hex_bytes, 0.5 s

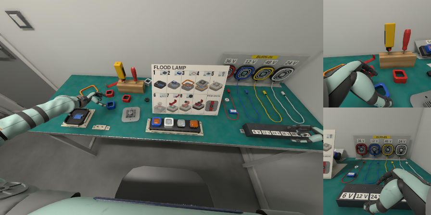R 608 486 202, -64 72 26, 38 0 93, 34, tips 13 7 104, 12 70 105, 5 37 62. L -350 507 428, 64 75 17, 26 0 -97, 43, tips 12 -1 105, 13 -77 105, 5 -37 62. Base. Camera 597, -1 80 59, 100 1 0

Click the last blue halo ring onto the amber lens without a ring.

8047FE80080080080094F8008008008008008008008008006C87207108157F77E3785800800800800800800800800800800800800
